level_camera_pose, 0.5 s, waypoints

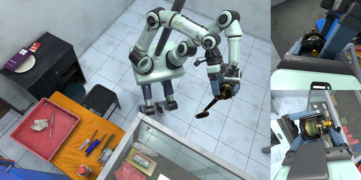R 424 710 400, 32 67 -67, -61 -40 -68, 87. L 442 707 385, -61 -40 -69, -77 50 39, 76. Camera 1158, 4 88 47, 100 -4 0
R606678350532567433439460432087 L611677346439460431423550539076

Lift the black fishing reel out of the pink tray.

R606678350532567433440459431087 L611677346438461432423551540037
